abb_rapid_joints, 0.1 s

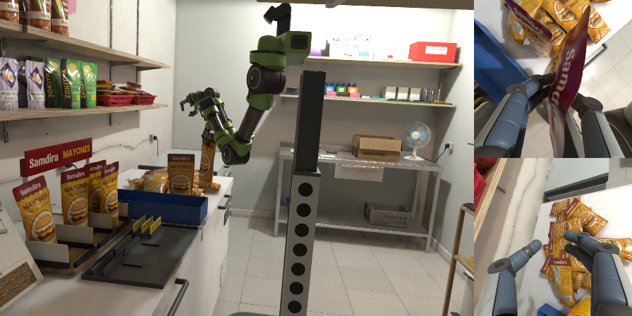R joints 29 20 127 12 -69 132, 588 -526 1353, 49 -60 -63, -87 -26 -43, 34, tips 0 -26 146, 12 25 146, -12 25 146. L joints -50 23 109 40 -104 106, 392 -242 1206, 26 -26 -93, -71 -70 0, 0, tips 0 7 145, 12 -6 148, -12 -6 148. Torso joints 798. Base. Camera 11 1724 1477, 11 -98 -17, -99 -12 6
T_ROB_R: MoveAbsJ [29.1,19.9,126.9,11.8,-69.3,131.8], vmax, fine, tool0;
T_ROB_R: g_MoveTo 34.5;
T_ROB_R: Set_thumb [0.0,-26.3,145.7];
T_ROB_R: Set_index [11.5,25.1,146.2];
T_ROB_R: Set_middle [-11.5,25.4,146.4];
T_ROB_L: MoveAbsJ [-49.5,23.5,108.9,39.6,-103.6,105.5], vmax, fine, tool0;
T_ROB_L: g_MoveTo 0.0;
T_ROB_L: Set_thumb [0.0,6.7,145.1];
T_ROB_L: Set_index [11.5,-6.3,147.8];
T_ROB_L: Set_middle [-11.5,-5.6,147.8];
Set_torso [798.3];
Set_base [0.0,0.0,0.0];

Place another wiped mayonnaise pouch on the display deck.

T_ROB_R: MoveAbsJ [29.0,19.8,127.0,11.8,-69.3,131.8], vmax, fine, tool0;
T_ROB_R: g_MoveTo 34.3;
T_ROB_R: Set_thumb [0.0,-27.1,145.0];
T_ROB_R: Set_index [11.5,24.9,146.2];
T_ROB_R: Set_middle [-11.5,25.8,146.3];
T_ROB_L: MoveAbsJ [-49.7,25.2,110.3,40.0,-106.0,107.7], vmax, fine, tool0;
T_ROB_L: Set_thumb [0.0,-13.8,133.6];
T_ROB_L: Set_index [11.5,12.3,138.6];
T_ROB_L: Set_middle [-11.5,12.1,138.1];
Set_base [0.0,-0.1,0.0];
